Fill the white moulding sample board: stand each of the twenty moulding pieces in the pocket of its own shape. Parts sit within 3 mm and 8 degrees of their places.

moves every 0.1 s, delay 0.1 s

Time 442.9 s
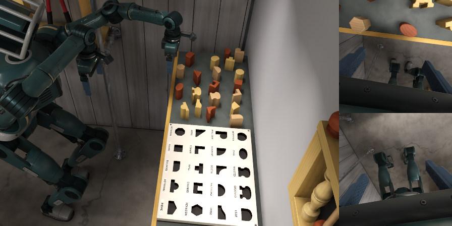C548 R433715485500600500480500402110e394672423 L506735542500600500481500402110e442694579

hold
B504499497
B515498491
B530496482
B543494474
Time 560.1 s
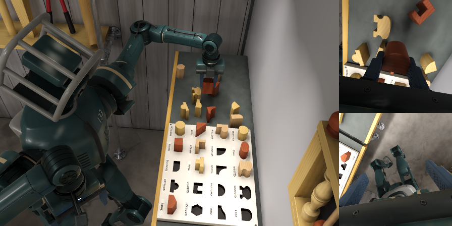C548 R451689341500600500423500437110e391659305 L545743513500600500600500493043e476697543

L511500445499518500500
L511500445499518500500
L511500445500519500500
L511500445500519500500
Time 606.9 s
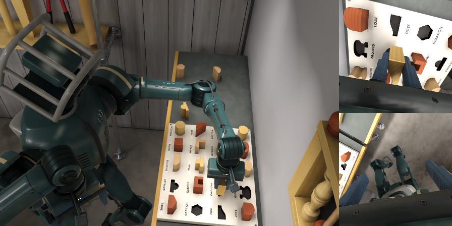C548 R451689341500600500423500437110e391659305 L548747394500600501401500510025e533708465

L504527475499499500500
L502522489e498506491
L501513498
hold
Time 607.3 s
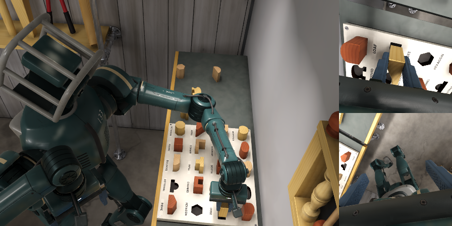C548 R451689341500600500423500437110e391659305 L549757382500600500400500509025e532712454

hold
hold
L500501500
L500503500501500500500
L500505500
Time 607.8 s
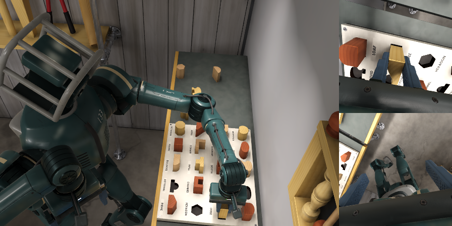C548 R451689341500600500423500437110e391659305 L549759382500600499400500509025e532712454

L500505500
L500506500
L500506500
L500506500
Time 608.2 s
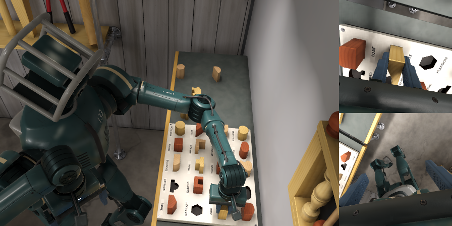C548 R451689341500600500423500437110e391659305 L549761382500600500400500509025e531713454

L500506500
L500506500
L500505500
L500505500500500500511
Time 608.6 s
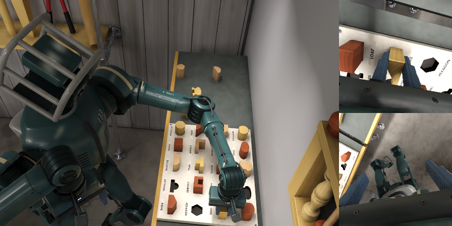C548 R451689341500600500423500437110e391659305 L549763382500600500400500509025e531715454

L500504500
hold
hold
hold
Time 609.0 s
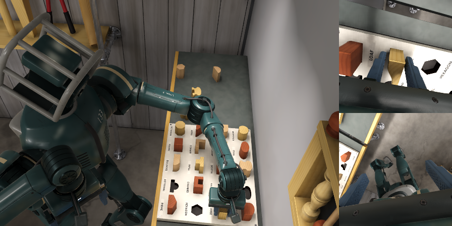C548 R451689341500600500423500437110e391659305 L550765382500600500400500509036e531715454

hold
L500487501
L500473504500499500500
L502466517500497500500
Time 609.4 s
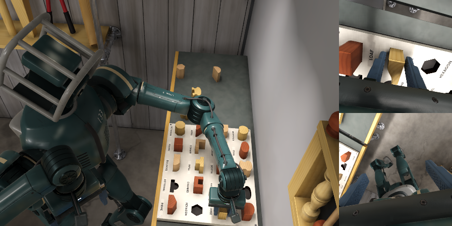C548 R451689341499600500423500437110e391659305 L549763382500600500400500509036e531715454

L502470533500496500500
L503481547500496500500
L504493554500496500503e501497551
L503500557500496501500e497498553
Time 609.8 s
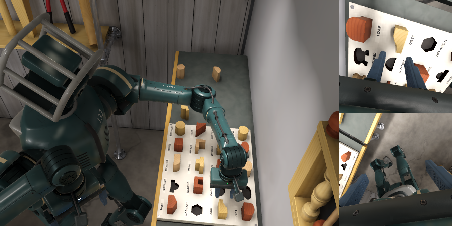C548 R451689341500600500423500437110e391659305 L550751394501600500400501504036e533710466

L503501557500496501500
L503501557500496500500
L504500556501496500500
L503500557501496500500
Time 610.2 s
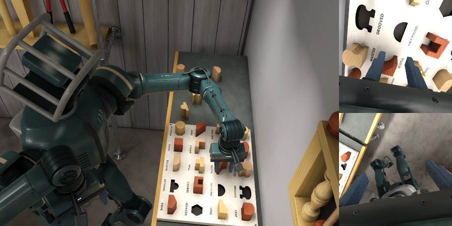C548 R451689341500600500423500437110e391659305 L552751419501600499400501498039e530710490

L503500557500496500500
L504500557500496500500
L504500556500496501500
L503500556500496501500
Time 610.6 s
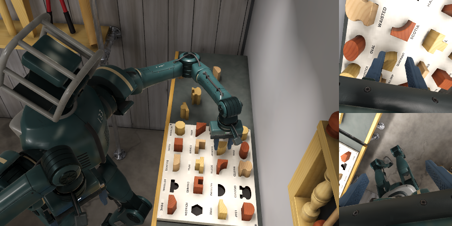C548 R451689341500600500423500437110e391659305 L554751444501600499400501492039e521708510

L503501557501496500500
L504501557501495500500
L504500557500495500500
L504500556500496500500
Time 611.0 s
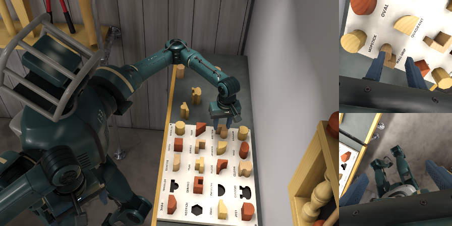C548 R451689341500600500423500437110e391659305 L555752468500600500401500485039e508705526

L503500557500496500500
L503500557500496500500
L504500558501496500500
L504500557501496500500e478494512
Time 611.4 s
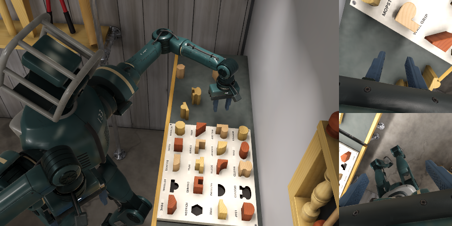C548 R451689341500600500423500437110e391659305 L557752493500600499402500479039e495700536

L503500556500496500500e481497509
L503500557500496500500
L503501557501496500500
L504501556501495500500
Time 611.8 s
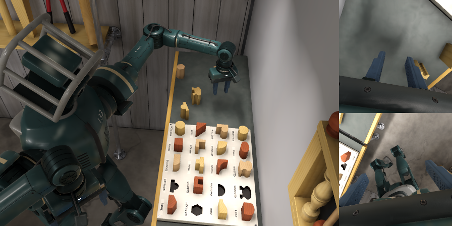C548 R451689341500600500423500437110e391659305 L558752517500600499404500473039e487697540

L504501556500495500500
L503502556500496500500
L503503557501496500500
L503504553501496500500
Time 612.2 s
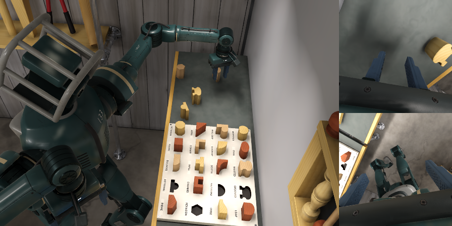C548 R451689341500600500423500437110e391659305 L560752542500600498406499467039e485696540

L503506547501497500500
L503507535501497500500
L502508521
L501506509
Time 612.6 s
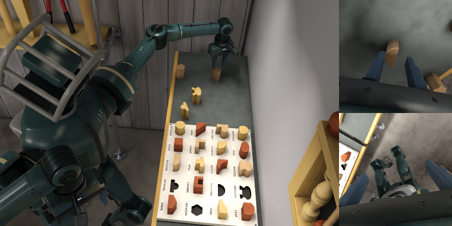C548 R451689341500600500423500437110e391659305 L561755562500600499407499462039e490698538

hold
L501500500
hold
hold
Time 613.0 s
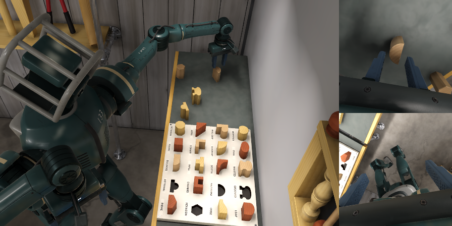C548 R451689341500600500423500437110e391659305 L562756564500600499408500462039e492699537

L500508499
L500516500
L500522500
L500523500
